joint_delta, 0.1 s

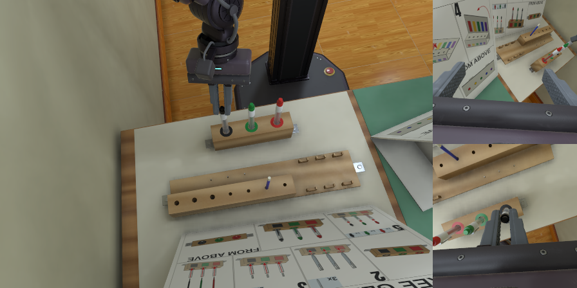R joints 49 72 -77 117 -55 -37 -46, 423 -302 902, 33 -7 -94, -21 -98 0, 12. L joints -39 57 11 128 -32 0 -116, 402 180 999, 55 -66 -51, -59 -74 33, 110. Torso joints 830. Base. Camera 740 -288 1426, -41 -6 -91, 9 99 -11

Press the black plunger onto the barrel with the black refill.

R501499501500495499503488 L501500499499500500500500 B500500500
